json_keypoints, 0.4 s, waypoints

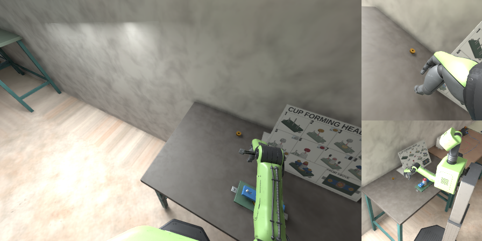R 527 -219 70, -1 -1 -100, 98 -19 -1, 24, tips 16 19 124, 16 73 125, 6 44 74, -10 40 66. Base. Camera 123 18 752, 60 15 -78, 25 -97 0
{"arm": {"points": [528.0, -217.9, 190.1, 505.3, -214.4, 70.3, 548.8, -222.6, 70.0], "thumb": [15.5, 18.9, 124.1], "index": [15.7, 72.8, 125.2], "middle": [5.9, 43.5, 73.7], "ring": [-9.8, 40.3, 65.7]}, "base": [0.0, 0.0, 0.000]}

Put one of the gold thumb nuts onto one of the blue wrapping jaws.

{"arm": {"points": [679.1, -180.2, 169.4, 657.0, -178.7, 49.4, 700.9, -181.3, 49.4], "thumb": [14.7, 19.6, 124.8], "index": [14.7, 74.2, 125.0], "middle": [6.2, 43.5, 74.4], "ring": [-10.0, 40.3, 66.4]}}
